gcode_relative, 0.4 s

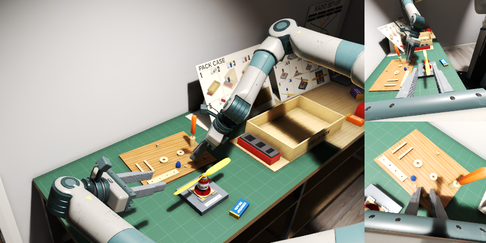R 611 -263 50, 48 -5 -88, -4 -100 4, 26. L 646 49 183, -47 -80 -37, -86 51 0, 45. Base. Camera 392 681 835, 23 -80 -56, -95 -31 5

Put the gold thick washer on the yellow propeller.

T1 G91 G1 X-0.1 Y-0.3 Z-10.0 A1.2 B-1.3 C0.0 S25.9
